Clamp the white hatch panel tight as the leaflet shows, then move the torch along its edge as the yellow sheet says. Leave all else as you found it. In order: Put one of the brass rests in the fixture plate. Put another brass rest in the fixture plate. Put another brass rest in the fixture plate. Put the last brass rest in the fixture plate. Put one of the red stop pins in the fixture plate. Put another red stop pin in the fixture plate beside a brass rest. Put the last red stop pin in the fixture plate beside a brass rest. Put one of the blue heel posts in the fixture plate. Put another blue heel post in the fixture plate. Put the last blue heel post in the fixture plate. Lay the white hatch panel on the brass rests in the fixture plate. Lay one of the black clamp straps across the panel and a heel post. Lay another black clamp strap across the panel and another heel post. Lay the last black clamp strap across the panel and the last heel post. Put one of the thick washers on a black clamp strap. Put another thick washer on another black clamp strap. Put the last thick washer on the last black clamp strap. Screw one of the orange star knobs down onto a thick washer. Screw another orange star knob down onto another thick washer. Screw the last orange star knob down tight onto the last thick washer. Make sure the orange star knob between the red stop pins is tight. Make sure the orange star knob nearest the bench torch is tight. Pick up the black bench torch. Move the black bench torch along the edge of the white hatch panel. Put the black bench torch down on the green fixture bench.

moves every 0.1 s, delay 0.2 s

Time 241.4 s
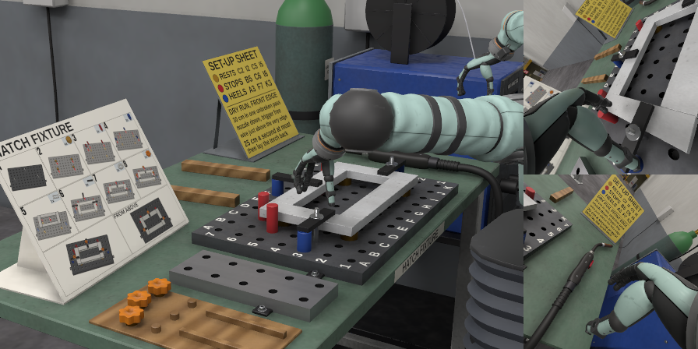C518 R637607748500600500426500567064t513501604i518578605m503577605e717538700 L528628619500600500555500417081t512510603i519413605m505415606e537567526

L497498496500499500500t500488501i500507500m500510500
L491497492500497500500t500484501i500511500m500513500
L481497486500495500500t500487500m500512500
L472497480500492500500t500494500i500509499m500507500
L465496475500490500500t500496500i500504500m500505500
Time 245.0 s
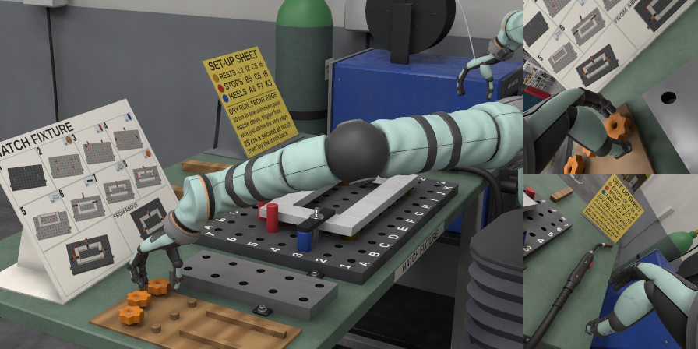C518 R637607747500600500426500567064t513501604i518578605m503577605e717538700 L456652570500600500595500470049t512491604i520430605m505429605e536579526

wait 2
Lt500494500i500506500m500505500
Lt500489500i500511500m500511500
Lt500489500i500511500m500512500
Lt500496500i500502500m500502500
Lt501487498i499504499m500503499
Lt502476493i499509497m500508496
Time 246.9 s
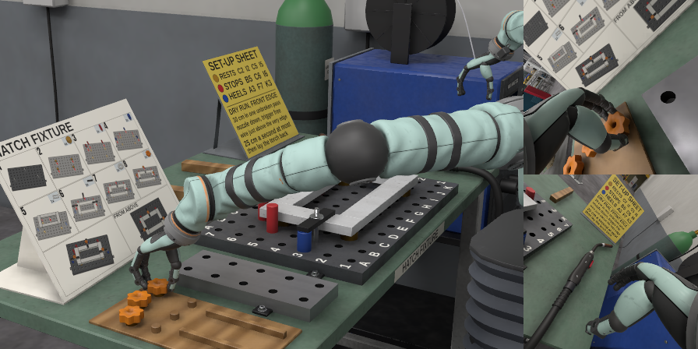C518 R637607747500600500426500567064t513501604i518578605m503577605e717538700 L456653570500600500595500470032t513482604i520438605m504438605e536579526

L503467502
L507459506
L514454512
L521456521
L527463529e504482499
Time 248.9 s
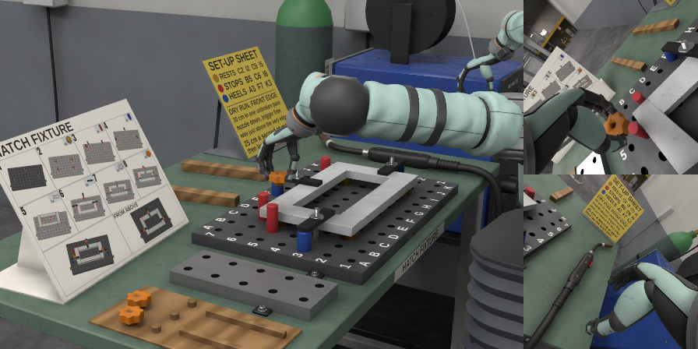C518 R637607748500600500426500567064t513501604i518578605m503577605e717537700 L511622629499600500585500448032t510482604i521438605m506437605e531566545

L537498538500505500500
L537499538500505500500
L537499538501505500500
L537498539501505500500
L537498539500505500500
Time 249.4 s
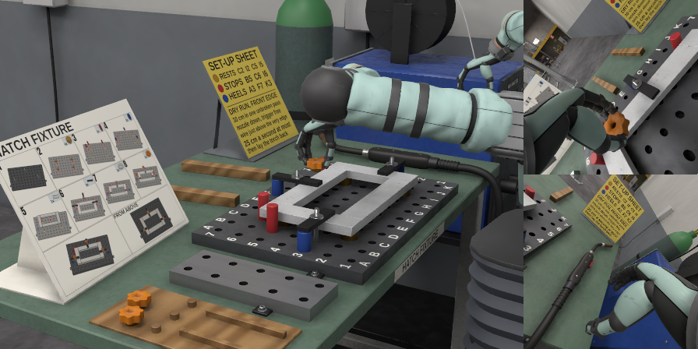C518 R637607748500600500426500567064t513501604i518578605m503577605e717537700 L533622654500600499580500440032t511482604i521438605m506437605e529567569

L537498538501505500500
L536498537501504500500
L536499538501505500500t505472490
L536499538501506500500
L536499538501507500500
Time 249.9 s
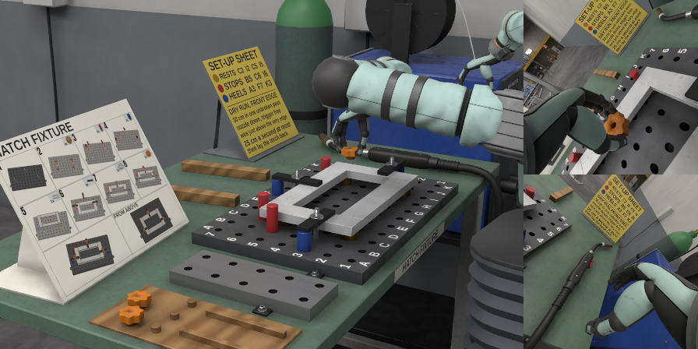C518 R637607748500600500426500567064t513501604i518578605m503577605e717537700 L551622674499600499575500434032t511482604i521438605m506437605e536567594

L536501538501507500500
L535504536501505499500
L531507532
L522510523502501500500
L511511511
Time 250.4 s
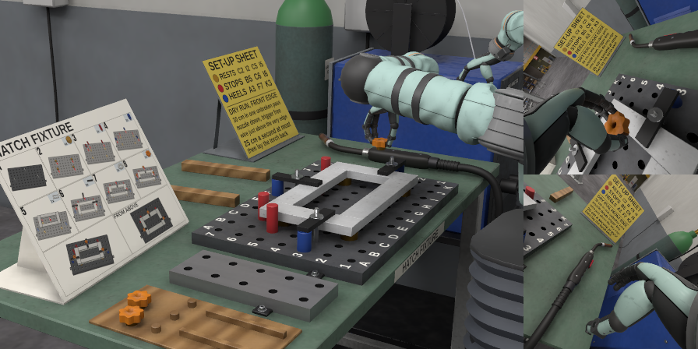C518 R637607748500600500426500567064t513501604i518578605m503577605e717537700 L573623698500600499567499426032t512482604i521438605m506437605e551570616

L503508503
L500503499
hold
hold
Lt505471490
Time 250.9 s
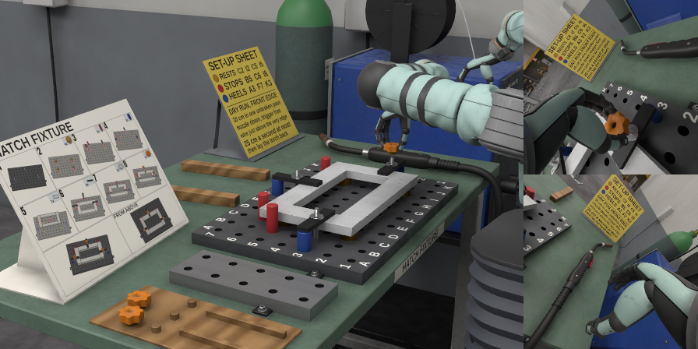C518 R637607748500600500426500567064t513501604i518578605m503577605e717537700 L580628705500600500566500425032t512482604i521438605m506437605e558574622

L500500499
L500502499
L500504498
L499505498
L500505498
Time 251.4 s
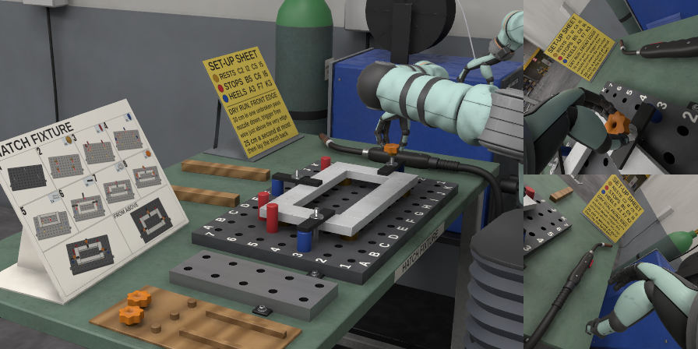C518 R638607748500600500426500567064t513501604i518578605m503577605e717537700 L580629705500600500566500425032t514482604i521438605m506438605e558575622

L500506499
L500504499500503500500e500502500
L500501499500510500500e495501496
L500500499500516500500
L500499499500518500500t501471490
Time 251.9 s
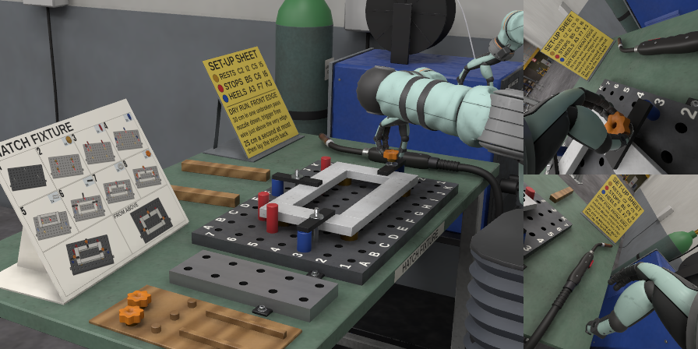C518 R637607748500600500426500567064t513501604i518578605m503577605e717537700 L579633705500600500565500424032t514483604i520439605m506438605e558577622

L500499499500519500500
L500499499500520500500
L500499499501515500500
L500499499501507500500
hold
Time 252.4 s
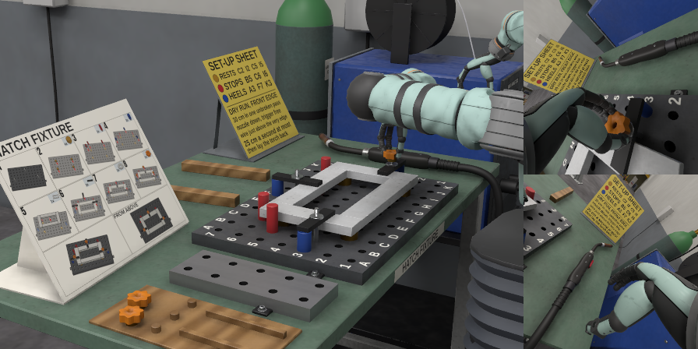C518 R637607748500600500426500567064t513501604i518578605m503577605e717537700 L579633705500600500536500407032t515483604i520439605m506438605e552579617

hold
L499500502t499477494i498511498m500510497
L498501505t500492498i499504499m500503499
L498501506500500500500t500499500i500499500m500499500
L496501506t500499499i501497500m500496500
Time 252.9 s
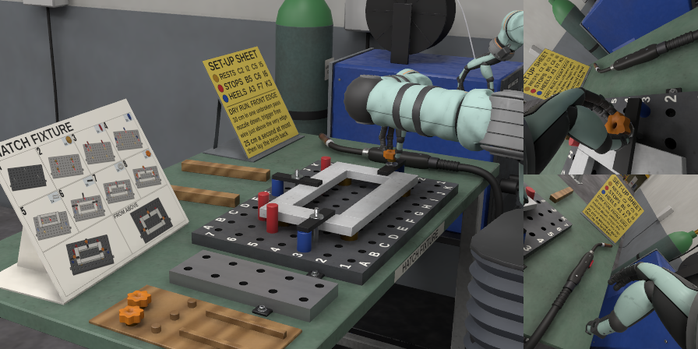C518 R638607748500600500426500567064t513501604i518578605m503577605e717537700 L579633705500600500530501405032t515484605i520439605m506439605e552580617

L488501508t501498500i501495501m500495501
L480501510t500496500i500495501m500495501
L480501516t498494500i500493500m500494500
L488501524t498494500i500489500m500490500
L503500525m500491500
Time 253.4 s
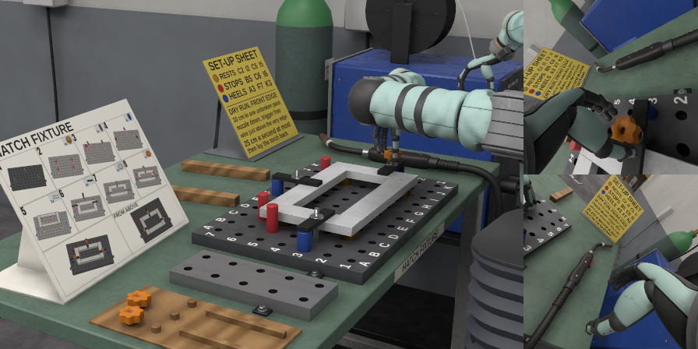C518 R638607748500600500426500567064t513501604i518578605m503577605e717538700 L575633708500600500530500405051t515500604i520436606m506436605e553581618

L515498519
L522497507t505498501
L524497495t506501501
L519498484
L509499477t504508500
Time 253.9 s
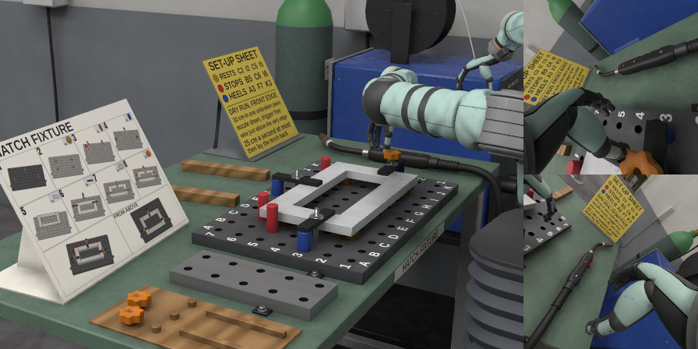C518 R637607748500600500426500567064t513501604i518578605m503577605e717537700 L576634719500600500530500405052t509491604i520426606m506426605e562583625

L497500476t500510500e483496488
L486500480t496510499
L479500490t493509499
L476499500t492504500
L480499511t491497500
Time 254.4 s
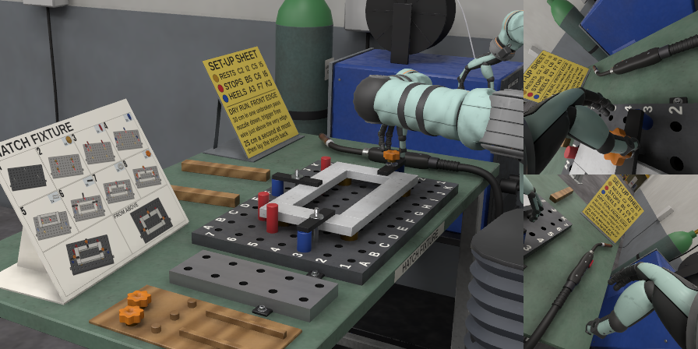C518 R638607748500600500426500567064t513501604i518578605m503577605e717537700 L579634710500600501530501405059t523497605i520425606m506425605e555581620

L488499520t490491501
L503499523t495488501
L515499519t499490501
L523498507t503491501
L525497496t507495501
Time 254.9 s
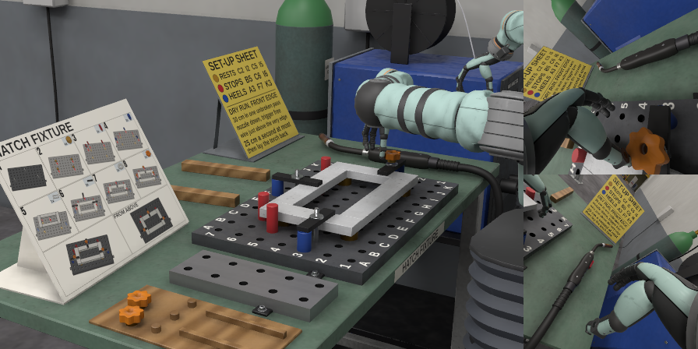C518 R637607748500600500426500567064t513501604i518578605m503577605e717538700 L572634716500600500530500405063t506501603i520425606m506425605e559583622

L519498484t509501500
L510499476t508507500
L497500475t504513500
L485500479t498515500
L478500489t493514500e489498492
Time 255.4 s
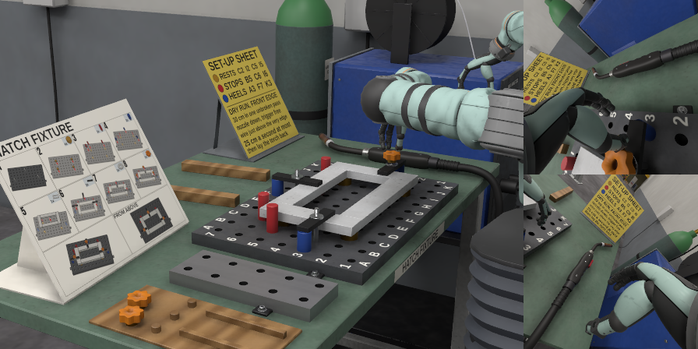C518 R638607748500600500426500567064t513501604i518578605m503577605e717537700 L581634716500600500530500405044t514482604i520425606m506425605e559582623

L475500500t492509500
L479499511t490501500
L488499520t490494500
L502500524t492489500
L515499520t497490500
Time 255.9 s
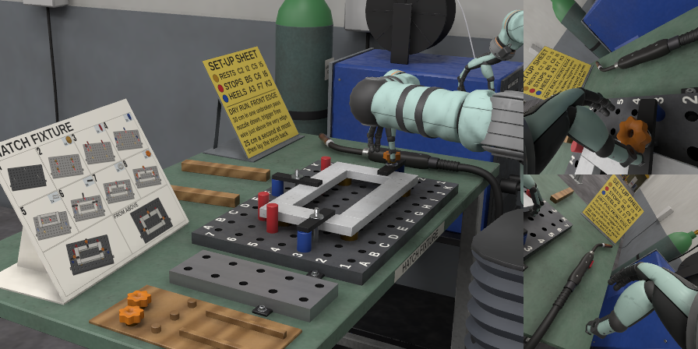C518 R637606747500600500426500567064t513501604i518578605m503577605e717538700 L572634711500600500530500405070t515508603i520425606m506425605e555582619

L523498508t502491500
L525497495t507495501
L520498484t509501501
L511499476t509509502
L498501475t505515501
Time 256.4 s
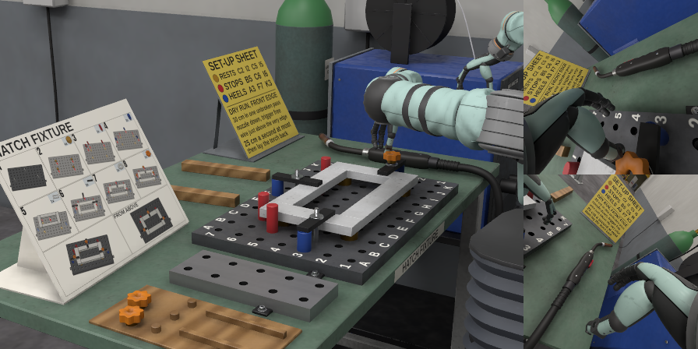C518 R637607748500600500426500567064t513501604i518578605m503577605e717537700 L578634719500600500530500405048t505486603i520425606m506425605e562582625

L487501478t499517501
L487500486t494514500
Lt493509500
Lt491503499
Lt493500499
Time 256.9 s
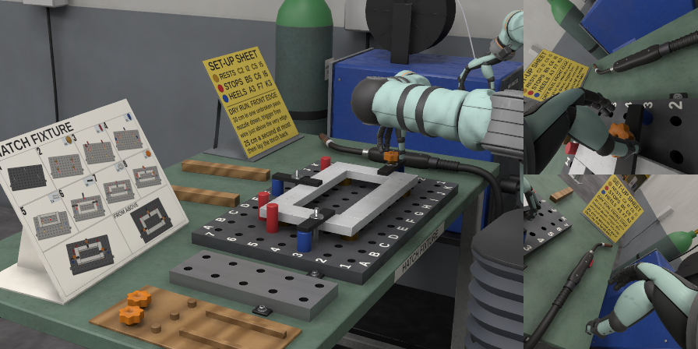C518 R638607747500600500426500567064t513501604i518578605m503577605e717537700 L579634709499600501530501405059t522497604i520425606m506425605e554582619

Lt494497500
L501498498t495495500
L494498499t497494501
L484499502t498493500
L481499508t498492500
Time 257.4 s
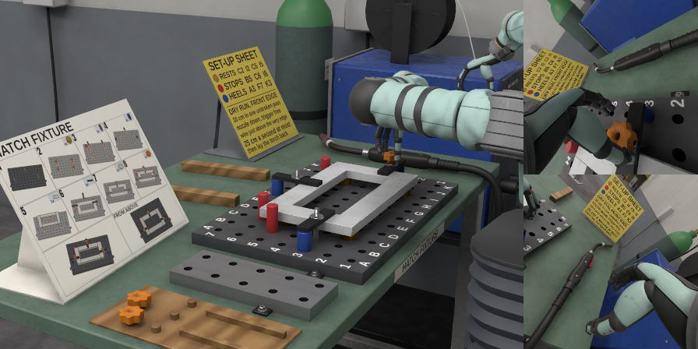C518 R638607748500600500426500567064t513501604i518578605m503577605e717537700 L578635709500600500530500405065t511503604i520425606m506425605e554582619

L486499516t500490501
L498499521t502491501
L510498519t504494501
L519498511t505496500
L523498501t506500500
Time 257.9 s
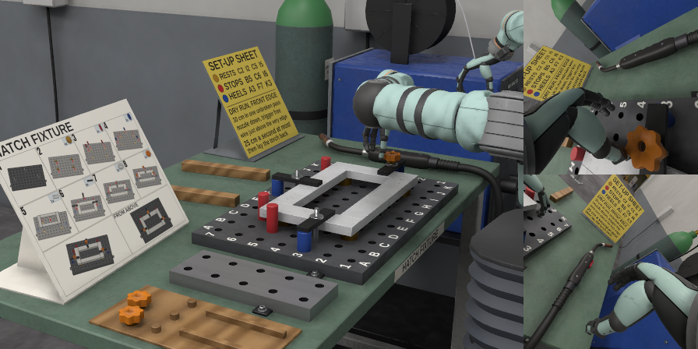C518 R637607748500600500426500567064t513501604i518578605m503577605e717538700 L571635715500600500530500405057t508495604i520425606m506425605e558583622

L521498490t506503500e500495501
L514499480t506507500
L503500476t503511500
L491500477t498513500
L482499484t495512500
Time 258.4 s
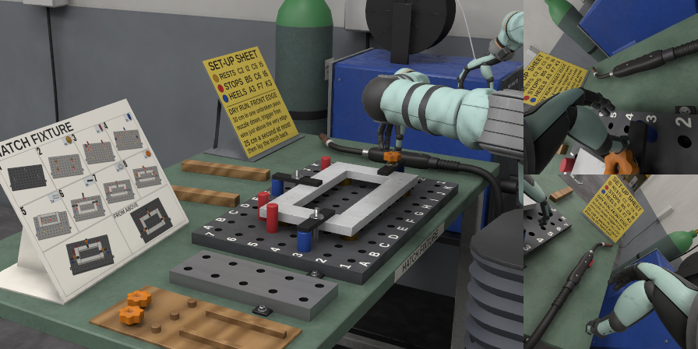C518 R638607748500600500426500567064t513501604i518578605m503577605e717537700 L581635717500600500530500405047t515485604i520425606m506425605e560582624

L475499495t492509500
L475499506499495500500t489501500
L480499515500485500500t488495500
L491499520500479500500t492490500
L504499518500476500500t499491500
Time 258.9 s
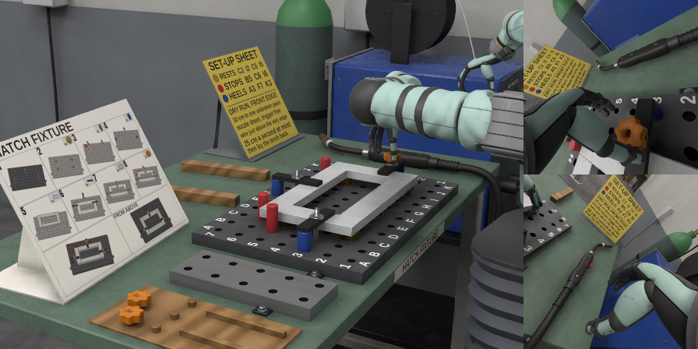C518 R638606747500600500426500567064t513501604i518578605m503577605e717538700 L573635710500600500533500406069t516507603i520425606m506425605e554582619

L513498511500476501500t503492501
L519498506501476501500t509495501e537492520
L520498496501475501500t510501501e531489515
L516497482501475501500t506503501e515489507
L511497472500476501500t503503501e503490501
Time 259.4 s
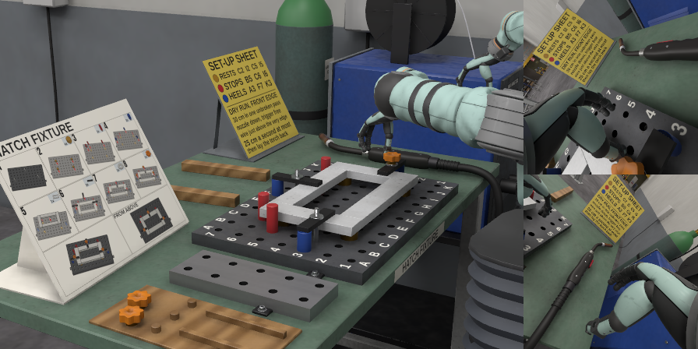C518 R637607748500600500426500567064t513501604i518578605m503577605e717537700 L572635718501600499566499425053t505491604i520425606m506425605e570580629

L505496467500476500500e498488500
L502497473500482500500
L502497486499491500500
hold
hold
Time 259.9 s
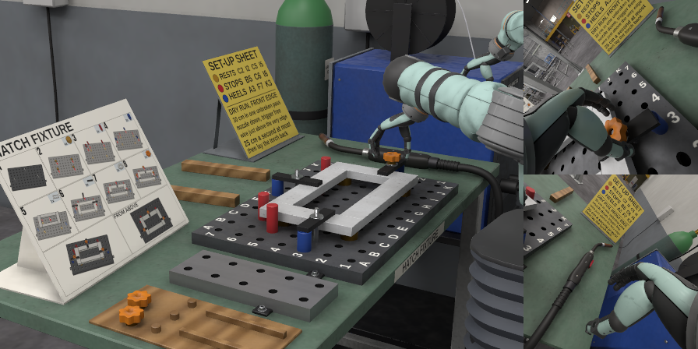C518 R637607748500600500426500567064t513501604i518578605m503577605e717537700 L579635707500600501592501461058t513496605i520425606m506425605e571573630

hold
hold
L499499498
hold
L500498497
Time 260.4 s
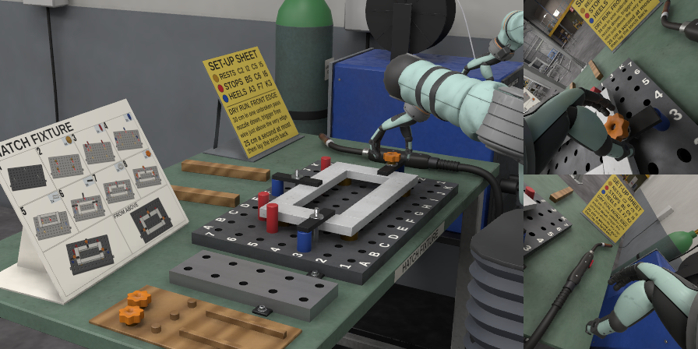C518 R638607748500600500426500567064t513501604i518578605m503577605e717537700 L580634706500600500594500465058t513496605i520425606m506425605e572573630

hold
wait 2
L500499499t500497500i500504500m500506500
Lt500491500i500510500m500511500
Lt500490500i500511500m500512500
Lt500491500i500511500m500512500
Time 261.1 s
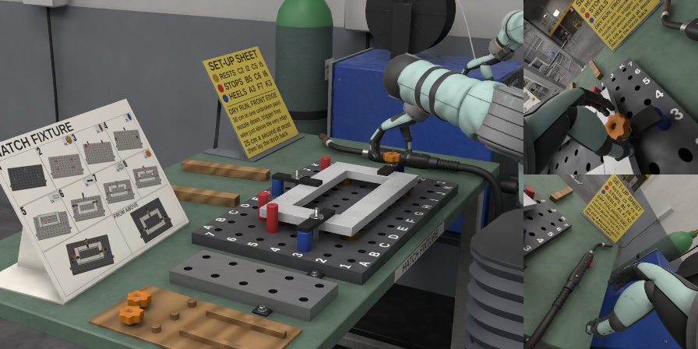C518 R637607748500600500426500567064t513501604i518578605m503577605e717537700 L579635705500600500594500465057t513495605i520426606m506426605e572573630

Lt500490500i500512500m500513500
Lt500490500i500511500m500503500
Lt500501499i500502499m499502499
Lt500486496i499507497m499509496
Lt502472491i498514495m499516494
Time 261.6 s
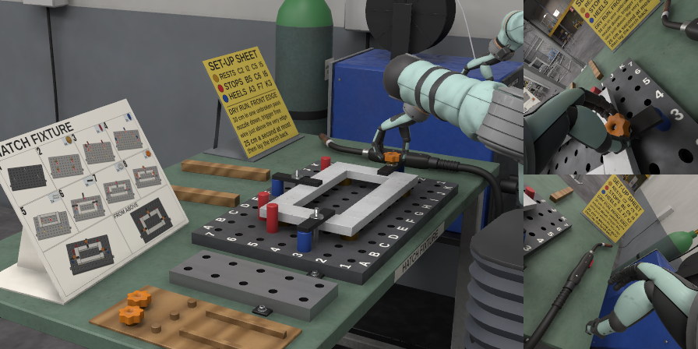C518 R637607748500600500426500567064t513501604i518578605m503577605e717537700 L579634705500600500594500465034t513486605i521441606m506439607e572573630

Lt502469490i498515495m499517493
Lt502472491i498514496m499516494
Lt502473492m500515494
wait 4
L501498498500508500500
L501498498500522500500
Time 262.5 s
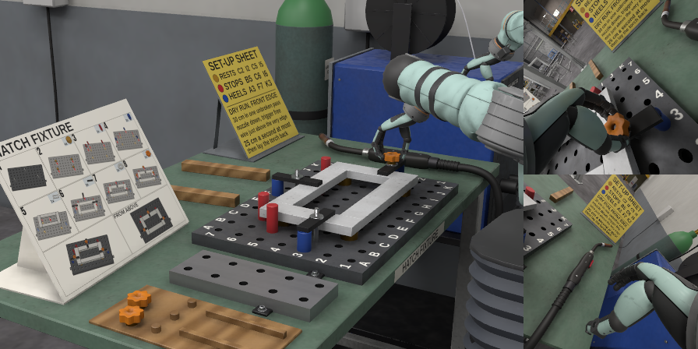C518 R637607748500600500426500567064t513501604i518578605m503577605e717537700 L579635705500600500594500465031t514485604i521441605m506440605e572573630

L501498497500531500500t501469490i498515496m499517494
L501498497500533500500t501466488i497517495m499518493
L501498498500533500500t500463485i497520494m499520492
L502498498501534499500i497520493
L502498497501534499500t498463485
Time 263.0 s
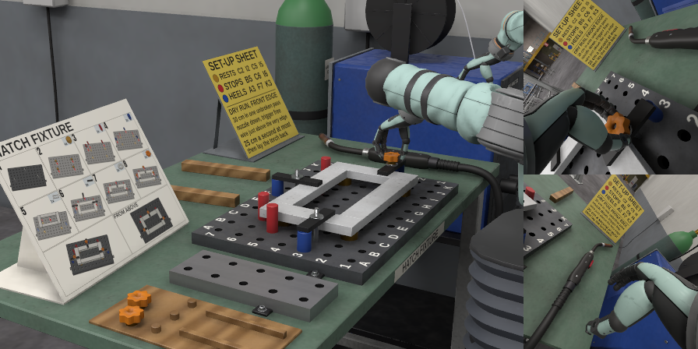C518 R637607748500600500426500567064t513501604i518578605m503577605e717537700 L579635705499600500573500431031t517484604i520441605m506440605e561574624

L502498497500534500500t497464485
L502498497500532500500
L502498497500528499500
L502498497500525499500t492465486i499522493
L503497497500524499500
